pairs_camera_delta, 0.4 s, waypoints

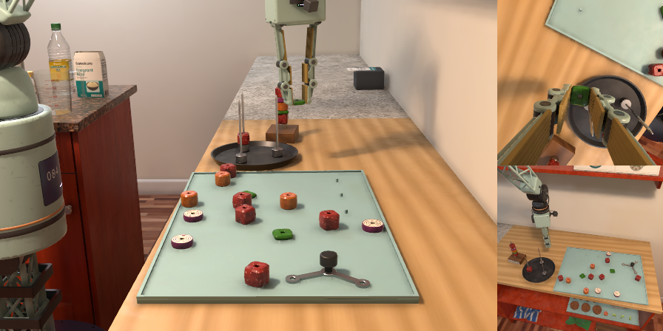R 114 -169 1375, 5 95 29, -96 13 -25, 32. Base. Camera 1308, -3 -95 -30

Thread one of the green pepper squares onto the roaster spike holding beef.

position x=-66 y=-46 z=+43 rotation rx=+0.6 ry=+9.2 rz=+4.3 grip=-3 | base forward=-1 left=+0 turn_left=+0.0
